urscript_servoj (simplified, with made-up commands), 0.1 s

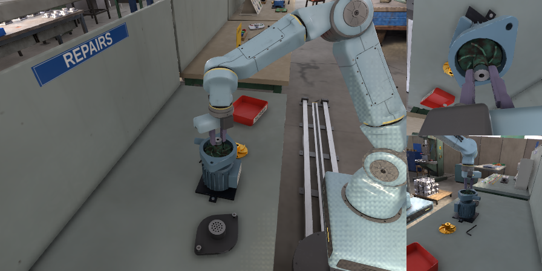R joints 32 29 56 100 -48 76 -122, 531 61 190, 0 1 -100, 73 68 1, 22. Torso joints 413. Camera 388 629 648, 26 -75 -61, -96 -29 -6
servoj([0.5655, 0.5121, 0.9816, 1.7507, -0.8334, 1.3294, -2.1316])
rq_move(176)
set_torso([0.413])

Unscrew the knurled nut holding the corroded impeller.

servoj([0.5884, 0.5316, 1.0208, 1.7474, -0.8573, 1.3390, -2.3208])
rq_move(197)
